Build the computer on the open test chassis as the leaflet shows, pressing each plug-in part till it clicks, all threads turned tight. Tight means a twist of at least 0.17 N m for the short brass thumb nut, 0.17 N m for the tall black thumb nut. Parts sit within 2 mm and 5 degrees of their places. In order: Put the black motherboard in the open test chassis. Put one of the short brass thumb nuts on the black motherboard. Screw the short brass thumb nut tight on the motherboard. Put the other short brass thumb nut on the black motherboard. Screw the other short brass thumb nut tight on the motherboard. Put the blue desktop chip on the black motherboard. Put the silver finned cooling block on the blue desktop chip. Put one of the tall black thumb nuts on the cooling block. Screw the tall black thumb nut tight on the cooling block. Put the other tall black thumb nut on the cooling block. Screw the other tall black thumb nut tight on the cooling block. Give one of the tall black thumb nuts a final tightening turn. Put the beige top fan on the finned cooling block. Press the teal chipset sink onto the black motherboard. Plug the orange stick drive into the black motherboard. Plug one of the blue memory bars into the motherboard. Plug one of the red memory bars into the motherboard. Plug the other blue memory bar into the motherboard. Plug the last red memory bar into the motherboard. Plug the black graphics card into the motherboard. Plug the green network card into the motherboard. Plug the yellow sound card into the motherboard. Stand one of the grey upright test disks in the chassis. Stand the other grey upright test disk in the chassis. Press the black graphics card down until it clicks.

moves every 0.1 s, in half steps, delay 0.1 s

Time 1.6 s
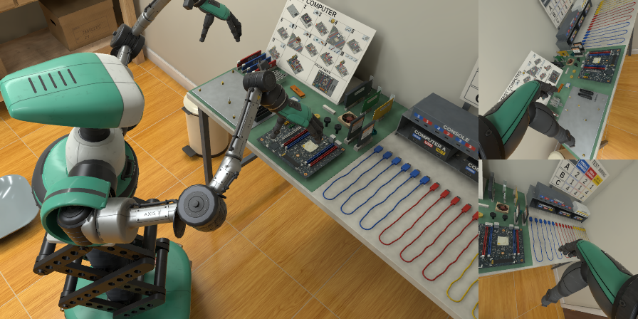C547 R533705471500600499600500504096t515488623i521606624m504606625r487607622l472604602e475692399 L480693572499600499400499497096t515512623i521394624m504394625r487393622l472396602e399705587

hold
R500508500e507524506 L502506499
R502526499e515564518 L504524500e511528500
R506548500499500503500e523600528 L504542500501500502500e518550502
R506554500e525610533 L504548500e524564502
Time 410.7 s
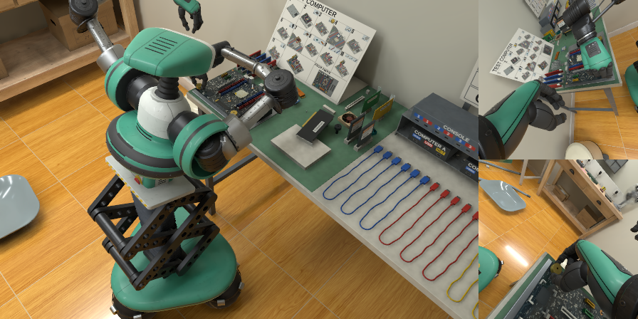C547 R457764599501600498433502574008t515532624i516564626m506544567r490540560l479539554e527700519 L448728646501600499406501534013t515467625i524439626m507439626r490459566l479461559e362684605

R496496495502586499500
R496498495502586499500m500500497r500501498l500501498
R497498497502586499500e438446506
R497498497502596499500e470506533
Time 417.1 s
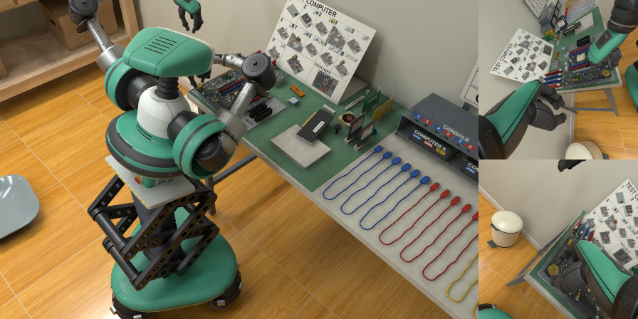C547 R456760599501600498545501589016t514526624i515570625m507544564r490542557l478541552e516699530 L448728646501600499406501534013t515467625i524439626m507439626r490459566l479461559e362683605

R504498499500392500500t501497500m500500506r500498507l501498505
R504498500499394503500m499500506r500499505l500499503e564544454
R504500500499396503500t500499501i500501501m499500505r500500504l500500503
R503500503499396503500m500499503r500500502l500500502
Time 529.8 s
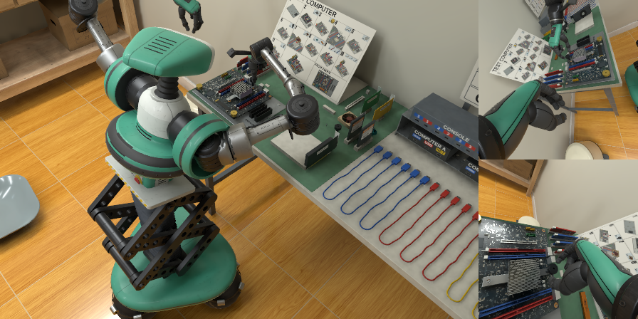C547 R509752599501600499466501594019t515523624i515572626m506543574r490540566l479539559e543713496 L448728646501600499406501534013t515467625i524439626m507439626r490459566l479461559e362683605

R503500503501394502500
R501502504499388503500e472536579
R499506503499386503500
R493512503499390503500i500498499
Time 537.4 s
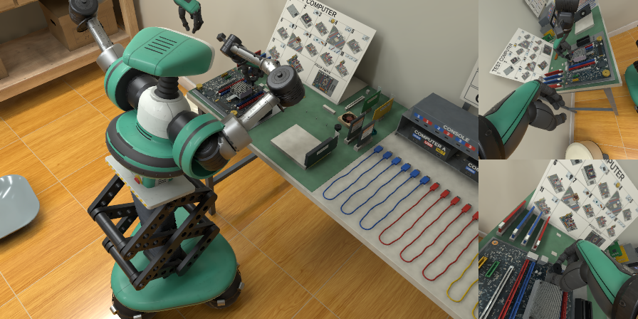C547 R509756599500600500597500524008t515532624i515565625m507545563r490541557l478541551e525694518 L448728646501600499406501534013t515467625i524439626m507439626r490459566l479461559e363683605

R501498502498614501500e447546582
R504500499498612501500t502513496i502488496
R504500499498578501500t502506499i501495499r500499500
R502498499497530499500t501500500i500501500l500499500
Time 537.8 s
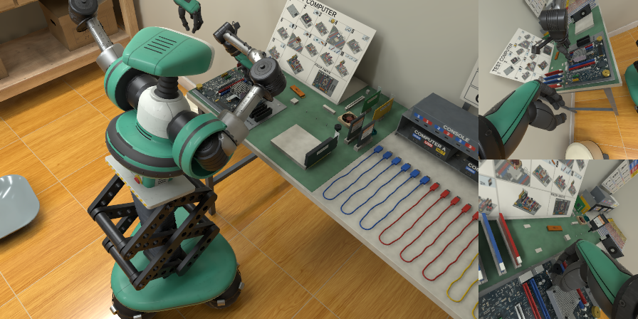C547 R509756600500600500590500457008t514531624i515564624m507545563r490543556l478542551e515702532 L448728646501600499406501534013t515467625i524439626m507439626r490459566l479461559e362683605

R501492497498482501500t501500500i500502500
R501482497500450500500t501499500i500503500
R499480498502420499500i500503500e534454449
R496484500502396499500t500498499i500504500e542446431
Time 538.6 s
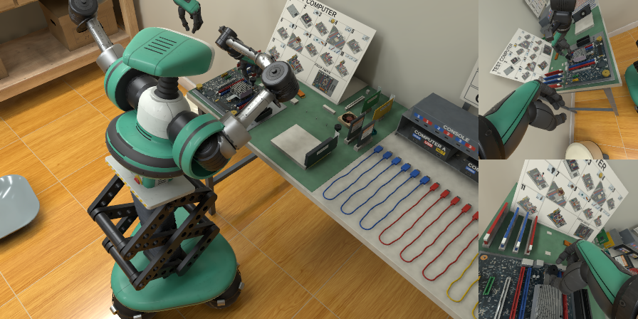C547 R509753599501600499580500560017t515525624i515569625m507544565r490541558l478541552e532697510 L448728646501600499406501534013t515467625i524439626m507439626r490459566l479461559e363683605

R503498497501382502500t500498500m500500506r500499504l501499505
R504498499501386502500i500501501m499500506l500500504
R504500500501390502500r500500502l500500502e535552451
R506500500503394501500r500500502l500500502
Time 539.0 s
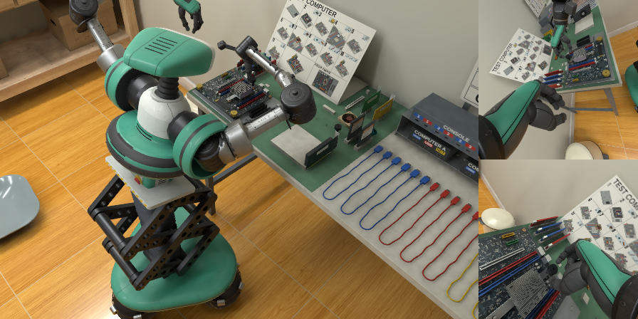C547 R509753598500600499521501598019t515523624i515571625m506544572r490540562l478540557e541706497 L448728646501600499406501534013t515467625i524439626m507439626r490459566l479461559e363683605

R504498500503396501500r500500502
R504502500501396502500m500500501r500500502l500500502e505552519
R503502503499394503500r500500502
R501500504499390503500r500500502
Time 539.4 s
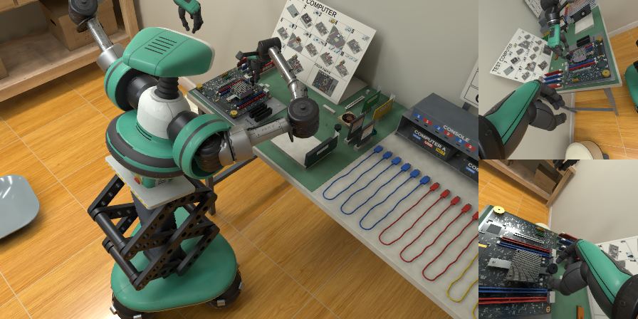C547 R510753599501600499441501581019t515523624i515571626m506544574r490540565l478540559e542716500 L448728646501600499406501534013t515467625i524439626m507439626r490459566l479461559e363683605

R500502504499386503500l501499501e465532588
R497508503501388502500
R493514503501400502500t500502501i500495500
R494518500499430503500t500503501i500494500
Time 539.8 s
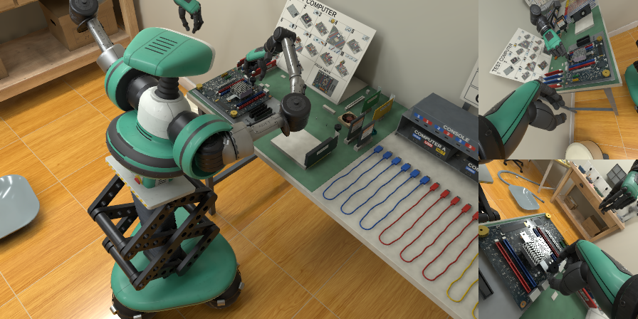C547 R510753599500600500403500525019t515523624i515571626m506544574r490540566l479539560e534721517 L448728646501600499406501534013t515467625i524439626m507439626r490459566l479461559e363683605

R496516500498460501500t500504500i500493499
Rt500505500
R500504500499496498500t500505500i500499500
Rt500504500
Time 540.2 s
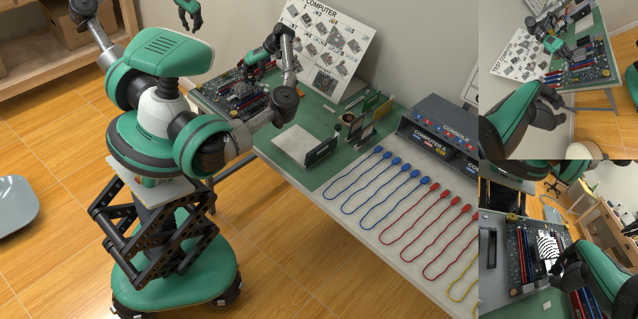C547 R509756600499600500400499500012t515528624i515566625m506544574r490540566l479539560e531722522 L448728646501600499406501534013t515467625i524439626m507439626r490459566l479461559e363683605

Rt500505500
R502500499500510500500t500501499i500497499e507494491
R504498499500546500500t500507498i500490498m500500499r500501499l500500499e532496456
R506498498500586500500t501513496i502484495m500500497r500500497l500500497
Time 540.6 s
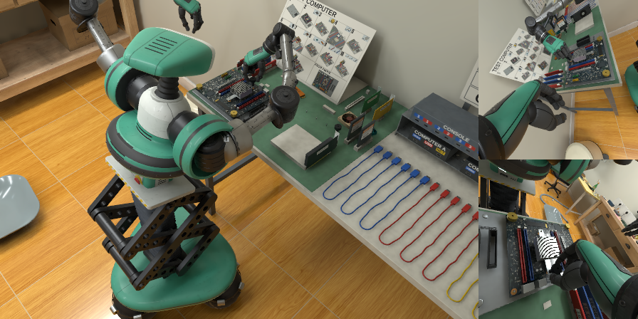C547 R509756600500600499400500505010t515531624i516567626m506544574r490540566l479539560e533721519 L448728646501600499406501534013t515467625i524439626m507439626r490459566l479461559e363683605

R505498496500606500500t501515496i502482495l501500497
R505498496500610500500t501514495i503480493m500500497r500500497e547480403
R503498497502610499500m500500497r500500497l501501497
R502496499503610501500i503481494m500500497r500500497
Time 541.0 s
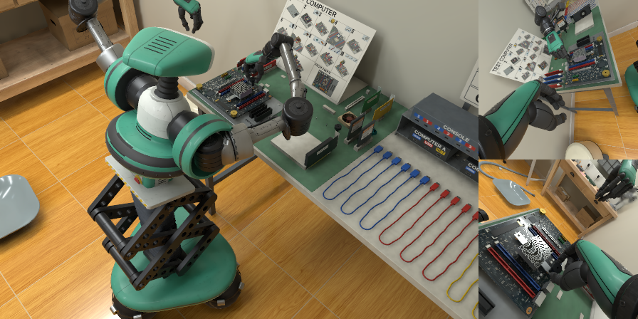C547 R509756599500600498429501570007t516534624i515566626m506544571r490540562l479539557e542718501 L448728646501600499406501534013t515467625i524439626m507439626r490459566l479461559e362683605

R500496500503606501500t500513496m500500497r500500497l500500498e505438456
R501496502503598501500m500500497r500500497l500500498
R501496504503564501500
R501496504502528499500t500515495m500500497r500501498l500501498
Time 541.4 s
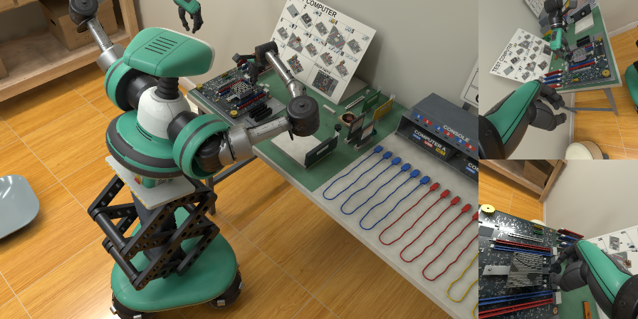C547 R509757599500600499491501600008t516532624i516565625m506544567r491540559l479540553e542708496 L448728646501600499406501534013t515467625i524439626m507439626r490459566l479461559e363683605

hold
hold
R500500500500500500500t500517494i502485495m500501498r499501499l500501499
hold
hold
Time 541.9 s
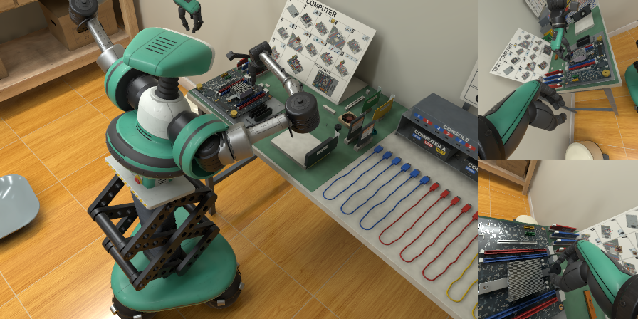C547 R509757599500600500497500600008t515531624i516564625m506545563r490542556l478541551e542707496 L448728646501600499406501534013t515467625i524439626m507439626r490459566l479461559e363683605

Rr500501499
R500500500
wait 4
R500498500t500509498i500492498
R503496501t500501500i500499500
R503494501t500499500i500501500
Rt500499500i501501500
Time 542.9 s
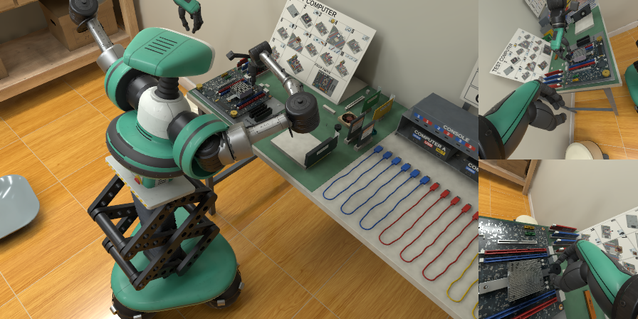C547 R509756599500600500497500600011t516529624i516565626m506545563r490542556l478541551e542707496 L448728646501600499406501534013t515467625i524439626m507439626r490459566l479461559e363683605

Rt500499500i501502500
Rt500498500i500503500
Rt499494500i499505500m500499504r500500503l500499502
Ri499503500m500498507r500499504l500498505
Ri499502500m500498508r500497505
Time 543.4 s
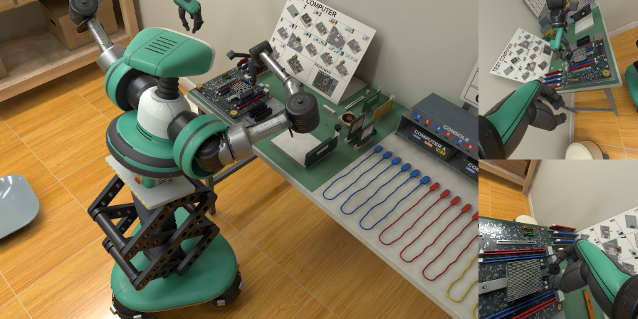C547 R509756599500600500497500600017t515525624i516569626m506544565r490542558l478541552e542707496 L448728646501600499406501534013t515467625i524439626m507439626r490459566l479461559e363683605

Rt500499500m500500506r500499506
R500498500m500501504l500500502
R500494500m500500502r500501503
R500488500m500500502r500500502l501500502
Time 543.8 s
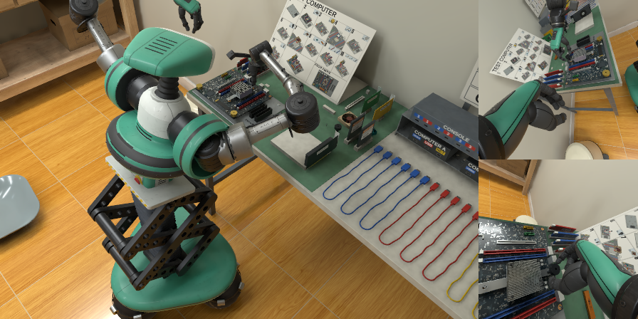C547 R509756599500600500497500600019t515523624i515571626m506543572r490540564l478539557e542707496 L448728646501600499406501534013t515467625i524439626m507439626r490459566l479461559e363683605

R500484500
R498480501m500501501l500500502
R497478499l500500501
R504470494l500500501
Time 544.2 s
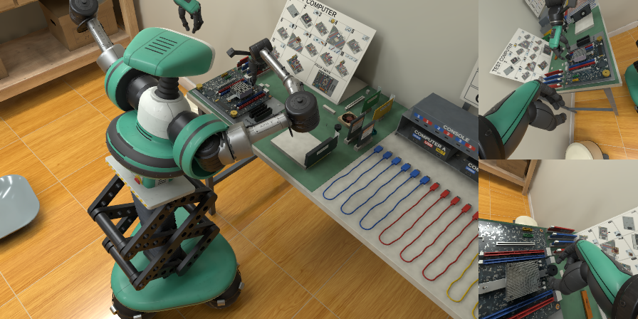C547 R509752600500600500497500600019t515523624i515571626m506543574r490540566l478539559e541706496 L448728646501600499406501534013t515467625i524439626m507439626r490459566l479461559e363683605

R518462485
R539466468
R566484447500502500500e515502437
R587500431500504500500
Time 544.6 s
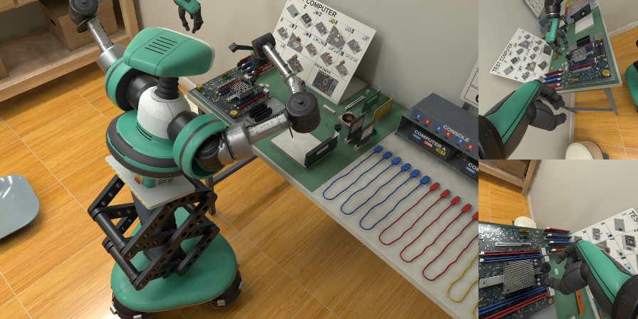C547 R517746594500600500498500600019t515523624i515571626m506544574r490540566l478539559e543705488 L448728646501600499406501534013t515467625i524439626m507439626r490459566l479461559e363683605

R596506421500504500500
R597506418498504501500
R597506418498504501500e502520414
R600506420498504501500
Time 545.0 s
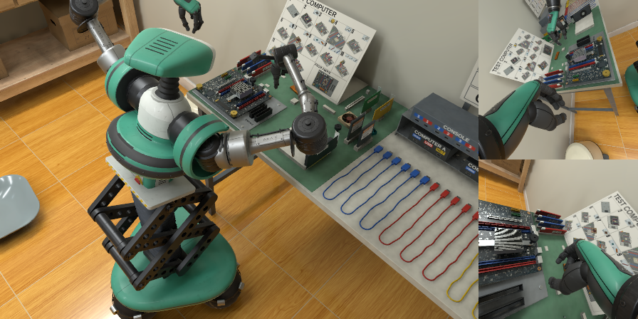C547 R537747577499600500501500600019t515523624i515571626m506544574r490540566l478539559e545711469 L448728646501600499406501534013t515467625i524439626m507439626r490459566l479461559e363684605

R600506420499504498500
R600508420497506499500
R598506420
R598506420498504501500e487514447
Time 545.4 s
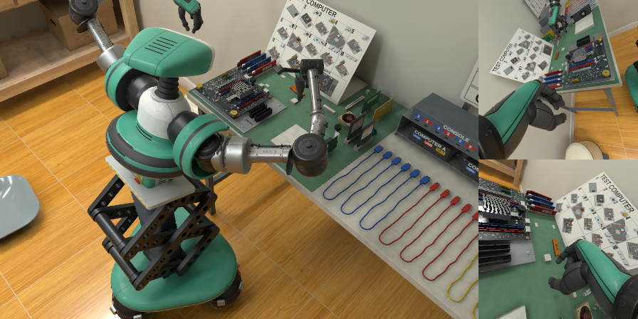C547 R557749561500600500504500600019t515523624i515571626m506544574r490540566l478539559e543716455 L448728646501600499406501534013t515467625i524439626m507439626r490459566l479461559e363683605

R598506420500504500500e484508453
R594504422500506500500
R590504426
R572518441498504501500
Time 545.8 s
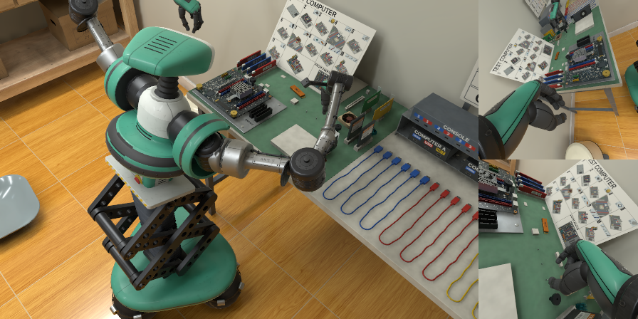C547 R577750545499600500507500600019t515523624i515571626m506544574r490540566l478539559e541718447 L448728645501600499406501534013t515467625i524439626m507439626r490459566l479461559e362683605

R546532463
R523538481
R508532493
R501520497
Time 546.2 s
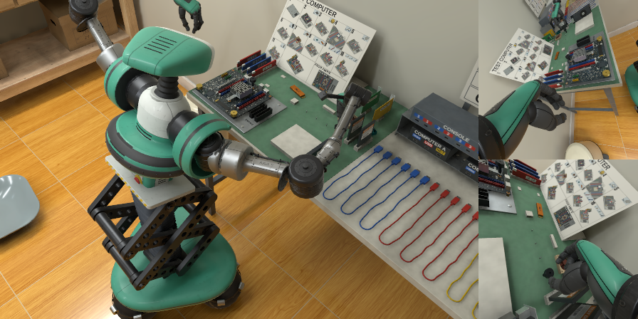C547 R583756539499600500508501600019t515523624i515571626m506544574r490540566l478539559e540720445 L448728646501600499406501534013t515467625i524439626m507439626r490459566l479461559e362683605

hold
hold
hold
hold
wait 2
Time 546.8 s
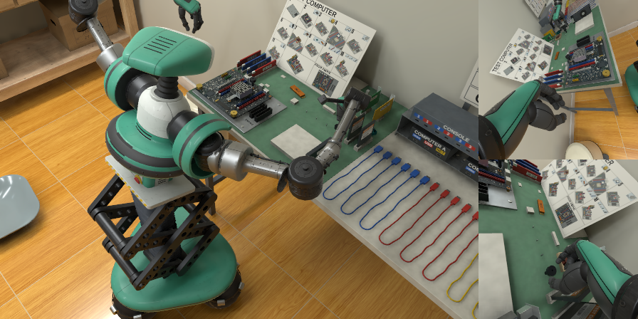C547 R583758539499600499508501600019t515523624i515571626m506544574r490540566l478539559e540721445 L448728646501600499406501534013t515467625i524439626m507439626r490459566l479461559e362683605

R499504503499500498500
R499510503
R496516501
R497520499498500501500
R500518500
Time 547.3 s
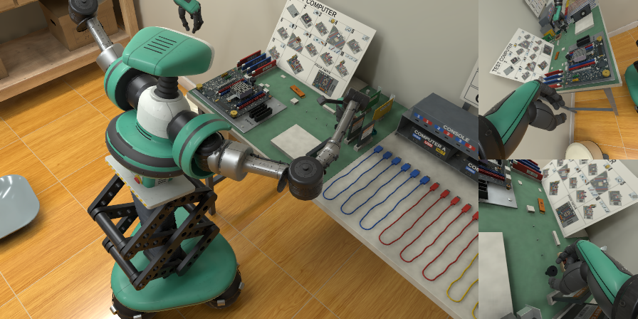C547 R583761540500600499508501600019t515523624i515571626m506544574r490540566l478539559e540721445 L448728646501600499406501534013t515467625i524439626m507439626r490459566l479461559e362683605

R500514500
hold
hold
hold
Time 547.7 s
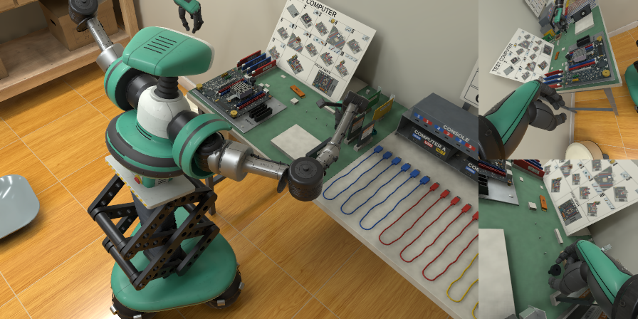C547 R583763540499600498508502600019t515523624i515571626m506544574r490540566l478539559e540722445 L448728646501600499406501534013t515467625i524439626m507439626r490459566l479461559e362683605

Rt500505500i500494500
hold
Rt500505500i500494500
Rt500505500i500494500
Rt500505500i500494500
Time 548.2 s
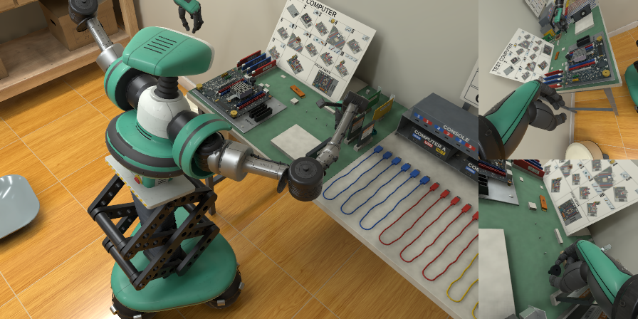C547 R583763540499600498508502600012t515528625i515565626m506544574r490540566l478539559e540722445 L448728646501600499406501534013t515467625i524439626m507439626r490459566l479461559e362683605

R500500500t500503499i500496499
Rt500507498i501492497m500500498r500500498l501500498
Rt501509497i502490496m500500497r500500497
Rt501511497i502489497m500500497l501500497
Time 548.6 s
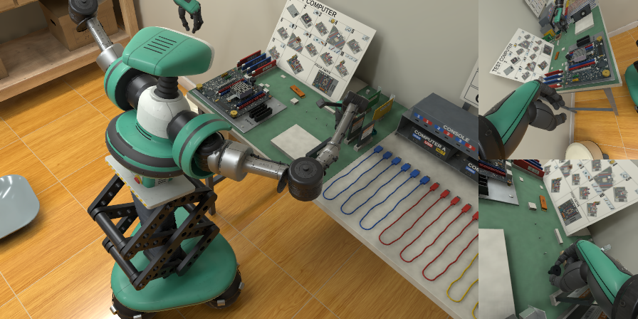C547 R583763540499600498508502600010t515528625i515563626m506544573r490540565l479539558e540722445 L448728646501600499406501534013t515467625i524439626m507439626r490459566l479461559e362683605

Rm500500497r500500497
Rt501509498i501492498m500500497r500500497l500500498
Rt500505499i500494499m500500497r500500497l500500498
Rm500500497r500501498
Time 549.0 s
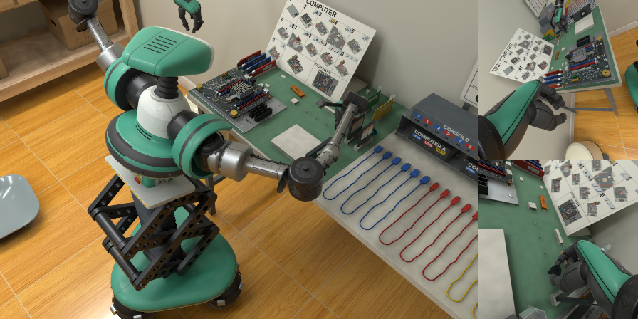C547 R583763540499600498508502600010t515529624i516563626m506544569r490540561l479539555e540722445 L448728646501600499406501534013t515467625i524439626m507439626r490459566l479461559e362683605

R500494500l500501499
R500484500
R493470503500494500500
R478458508500484500500
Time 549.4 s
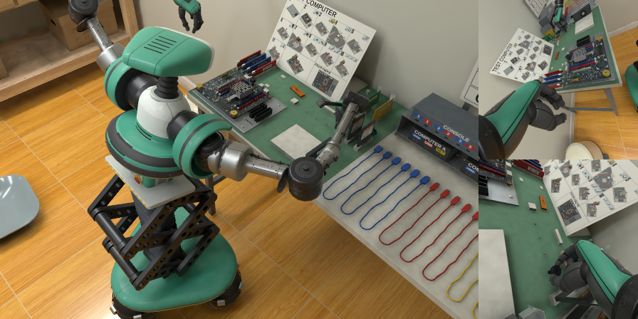C547 R583761540499600498508502600010t515529624i515563626m507544567r491541560l479540554e540721445 L448728646501600499406501534013t515467625i524439626m507439626r490459566l479461559e362683605

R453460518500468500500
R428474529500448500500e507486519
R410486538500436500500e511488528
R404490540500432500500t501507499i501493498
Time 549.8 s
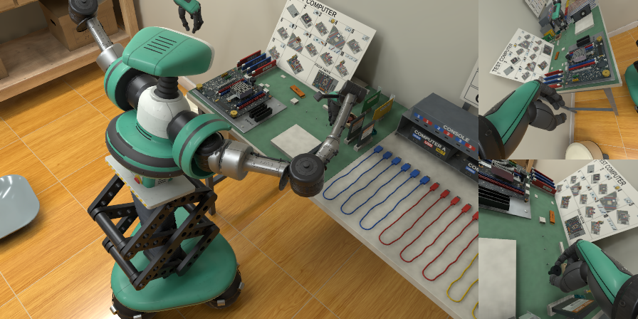C547 R569754545500600498475502597010t515529624i515563626m507544567r490541560l479540554e542719449 L448728646501600499406501534013t515467625i524439626m507439626r490459566l479461559e363683605

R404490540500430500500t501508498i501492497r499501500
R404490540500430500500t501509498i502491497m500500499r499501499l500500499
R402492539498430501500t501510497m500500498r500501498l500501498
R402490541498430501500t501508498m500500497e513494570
